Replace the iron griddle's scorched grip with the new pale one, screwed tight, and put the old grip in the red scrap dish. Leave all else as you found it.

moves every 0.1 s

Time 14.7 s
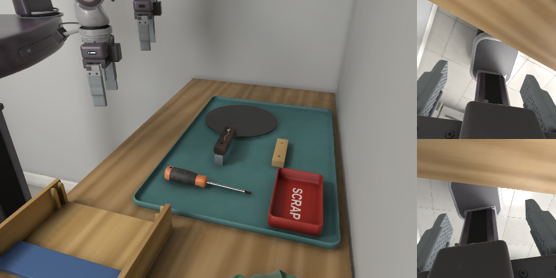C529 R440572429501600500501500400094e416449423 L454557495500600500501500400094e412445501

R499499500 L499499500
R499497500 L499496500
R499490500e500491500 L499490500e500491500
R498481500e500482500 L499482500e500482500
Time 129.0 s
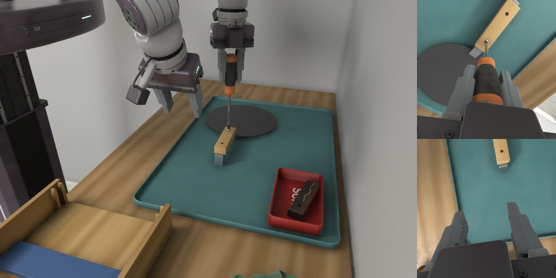C529 R489565393514588546595501470052e434467387 L514564439499600500400499495030e468463466

L500503502500556499500
L500503502500555499500
L500503501500555499500
L500503501500554499500
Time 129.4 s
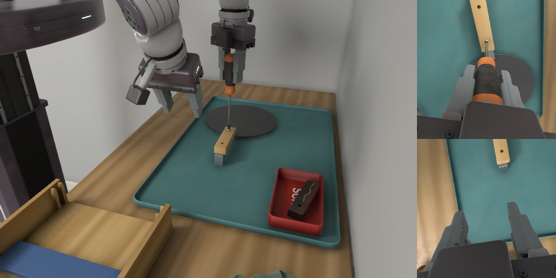C529 R489565393514588546595501470052e434467387 L514564439499600500430500572030e469463466

L500503500500545499500
L499503500500533500500
L499500501500515500500
L499496501500497500500
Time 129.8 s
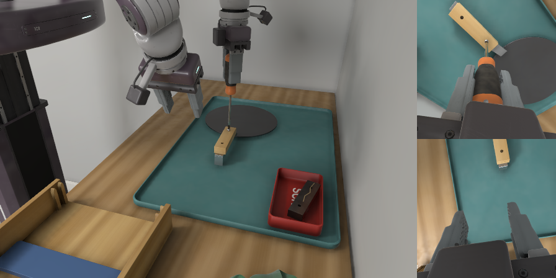C529 R489565393514588546595501470052e434467387 L514564439499600500471500596030e469463466

L499493501500484500500
L498490501500476499500
L497490501500463500500
L497491501500451500500
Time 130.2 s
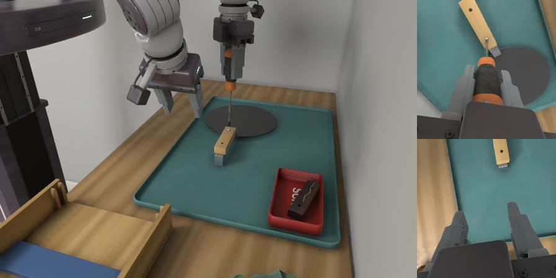C529 R489565393514588546595501470052e434467387 L514561439500600500437500578030e468460467

L498495501500446500500
L499498501500445501500
L499499501500445501500
L498499500500445500500
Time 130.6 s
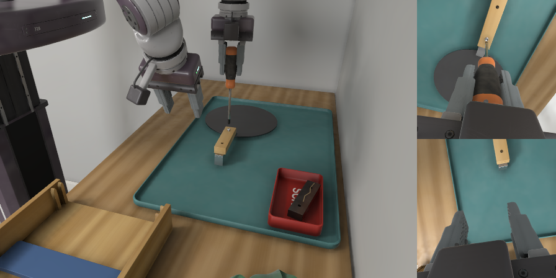C529 R489565393514588546595501470052e434467387 L514560439499600500400499505030e467460467

L497499500500445500500
L498499500500445500500
L498499500500445500500
L499499500500445500500
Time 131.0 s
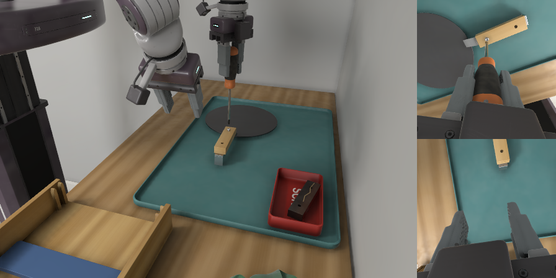C529 R489565393514588546595501470052e434467387 L513560439500600500430500429030e467459467

L499499500500445500500
L499499500500445500500
L499499499500445500500
L499499499499445500500
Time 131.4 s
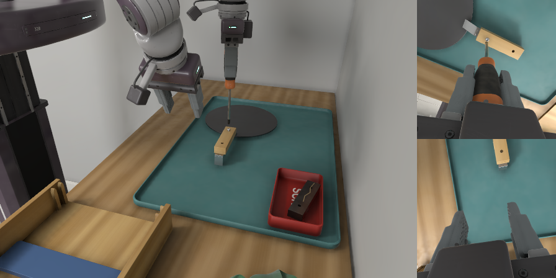C529 R489565393514588546595501470052e434467387 L513560439500600500496500400030e467460466

L500499500499445500500
L500498501500445500500
L500498501500445500500
L500499500500445500500
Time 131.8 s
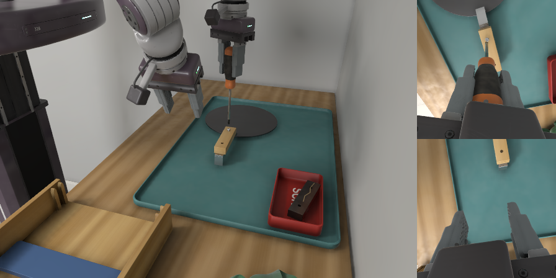C529 R489565393514588546595501470052e434467387 L514560438500600500579500439030e467460467

L500499500500445500500
L500499501500446499500
L500499502500452499500
L499499501500462500500
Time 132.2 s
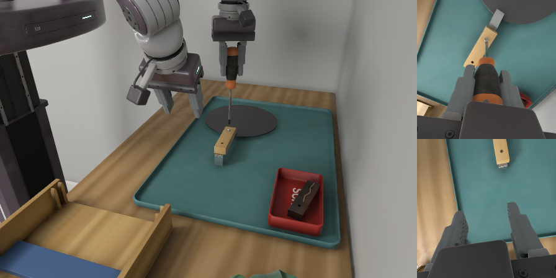C529 R489565393514588546595501470052e434467387 L514560438500600500599500514030e467460467

L499499501500478500500
hold
L499499501500499500500
hold
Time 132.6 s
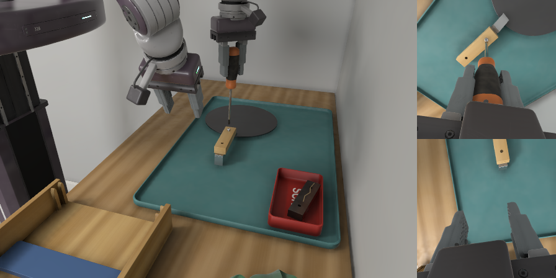C529 R489565393514588546595501470052e434467387 L514560438500600500594500533030e467460467

hold
L499503501500502500500
L499508501500504500500
L499510501
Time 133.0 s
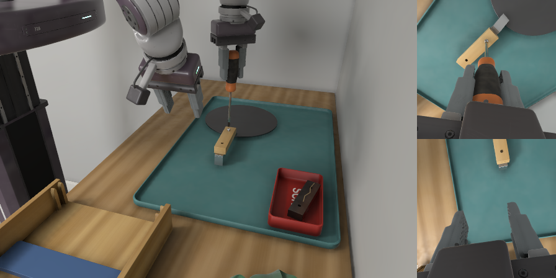C529 R489565393514588546595501470052e434467387 L514563438500600500595500530030e468461466

L499509500500502500500
L499505500500508500500
L498502501500517500500
L498502501500530500500
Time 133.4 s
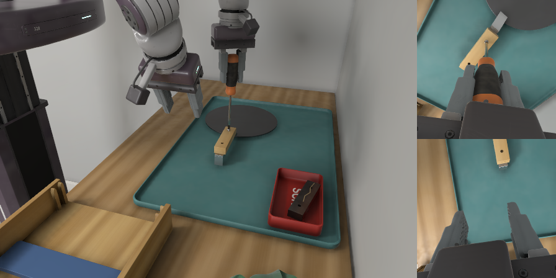C529 R489565393514588546595500470052e434467387 L514564438500600500599500511030e468463466

L498502501500542500500
L498502501500550500500
L498502501500553500500
L498502501500555500500
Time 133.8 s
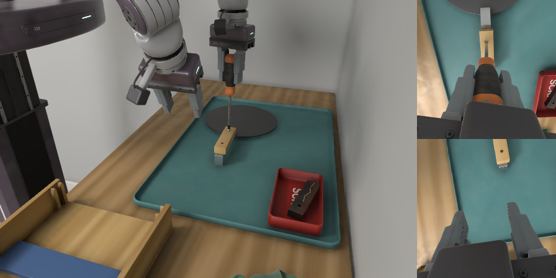C529 R489565393514588546595501470052e434467387 L514564438500600500580500440030e468463466

L498502501500556500500
L498502501500556500500
L498502501500555500500
L498502501500555500500
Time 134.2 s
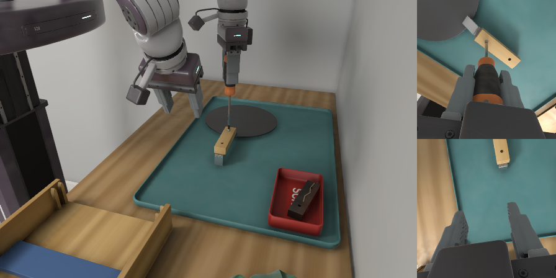C529 R489565393514588546595501470052e434467387 L513564438500600500508500400030e468463466

L498502501500556500500
L499503502500556500500
L499503502500555500500
L499503502500556500500
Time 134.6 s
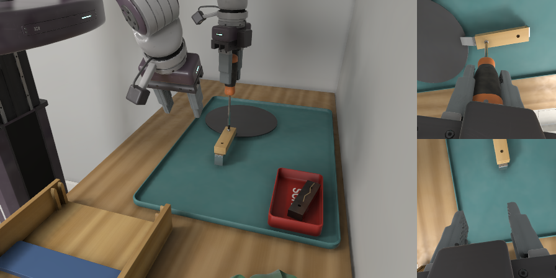C529 R489565393514588546595501470052e434467387 L513564438500600500439500421030e468463466

L499503502500556500500
L499503502500555500500
L499503502500555499500
L499503502500556499500
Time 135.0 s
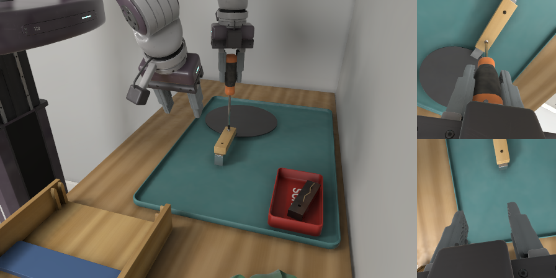C529 R489565393514588546595501470052e434467387 L513565439500600500400500504030e468463466

L499503501500556499500
L500503501500555500500
L500503501500555500500
L499503501500556499500
